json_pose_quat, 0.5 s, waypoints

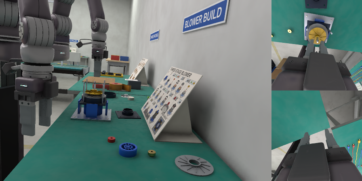R 392 -438 125, -1 0 -100, 6 -100 0, 56. L 342 64 205, 1 0 -100, 26 -96 1, 22. Base. Camera 714 -868 326, -18 97 -18, 97 20 9
{"right": {"position": [0.392, -0.438, 0.125], "rotation": [0.000, -0.999, -0.032, 0.002], "gripper": 0.056}, "left": {"position": [0.342, 0.064, 0.205], "rotation": [0.003, 0.991, 0.133, 0.005], "gripper": 0.022}, "base": [0.000, 0.000, 0.000]}

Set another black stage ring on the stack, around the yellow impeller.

{"right": {"position": [0.393, -0.437, 0.125]}, "left": {"position": [0.474, 0.198, 0.138], "rotation": [-0.001, 1.000, 0.013, 0.001]}}
